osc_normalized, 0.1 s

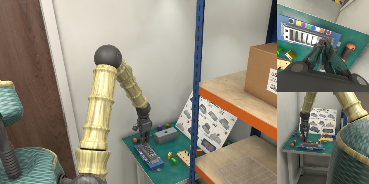R 639 -487 84, 0 0 -100, 94 34 0, 7. Camera -611 -378 1009, 90 -6 -43, -10 -99 -6

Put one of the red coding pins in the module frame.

[0.001, 0.000, -0.014, 0.000, 0.000, 0.000, 1.00]
